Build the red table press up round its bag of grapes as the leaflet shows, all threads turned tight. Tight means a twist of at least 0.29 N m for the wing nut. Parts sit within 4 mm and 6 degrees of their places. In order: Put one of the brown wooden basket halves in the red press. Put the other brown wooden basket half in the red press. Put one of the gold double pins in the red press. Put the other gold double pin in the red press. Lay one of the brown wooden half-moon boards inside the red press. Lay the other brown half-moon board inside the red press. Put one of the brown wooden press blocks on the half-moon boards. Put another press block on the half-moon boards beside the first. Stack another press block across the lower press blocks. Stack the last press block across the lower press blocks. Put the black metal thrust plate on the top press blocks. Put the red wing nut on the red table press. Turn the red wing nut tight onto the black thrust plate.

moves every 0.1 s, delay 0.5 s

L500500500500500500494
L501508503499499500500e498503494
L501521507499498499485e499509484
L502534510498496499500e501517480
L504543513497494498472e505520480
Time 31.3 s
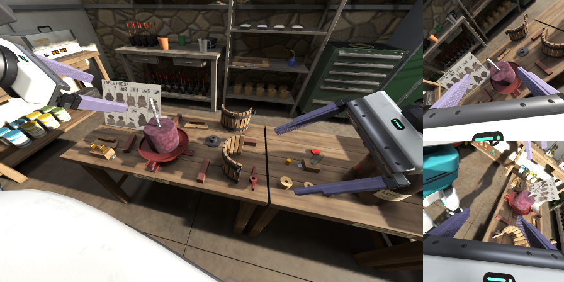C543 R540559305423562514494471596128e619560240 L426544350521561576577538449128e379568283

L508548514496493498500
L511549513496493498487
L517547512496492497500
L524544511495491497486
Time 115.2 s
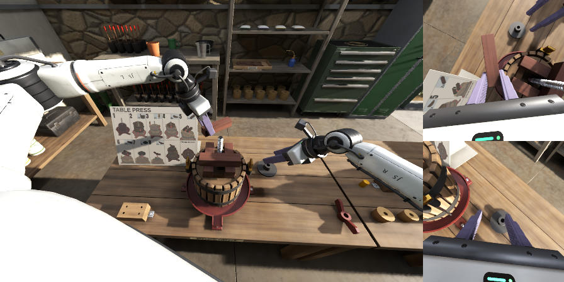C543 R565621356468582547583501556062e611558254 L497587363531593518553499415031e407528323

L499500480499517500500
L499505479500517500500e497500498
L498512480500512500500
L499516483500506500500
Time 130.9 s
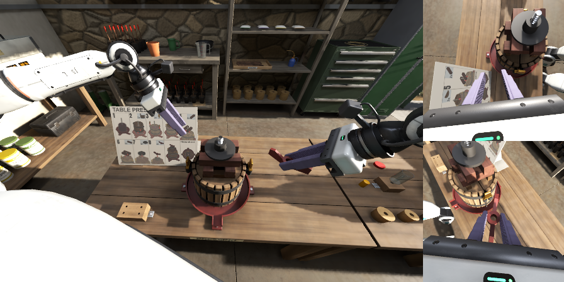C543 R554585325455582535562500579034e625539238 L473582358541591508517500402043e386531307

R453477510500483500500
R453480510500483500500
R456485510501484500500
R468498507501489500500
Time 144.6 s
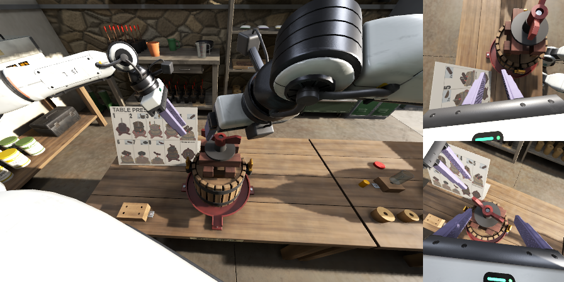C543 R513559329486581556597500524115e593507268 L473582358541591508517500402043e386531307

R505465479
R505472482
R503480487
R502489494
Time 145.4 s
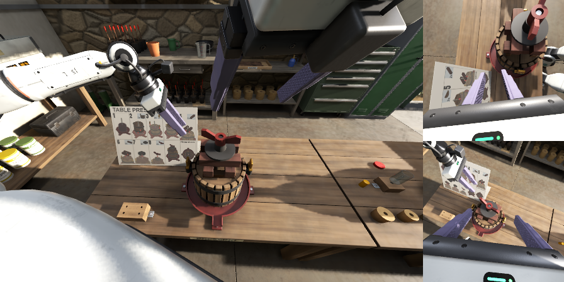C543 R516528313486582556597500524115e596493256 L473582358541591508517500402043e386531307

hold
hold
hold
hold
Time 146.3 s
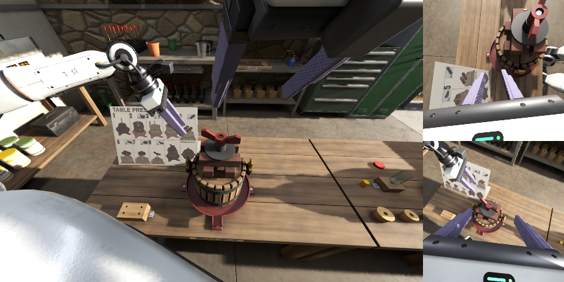C543 R517526312486582556597500524115e596492255 L473582358541591508517500402043e386531307

done
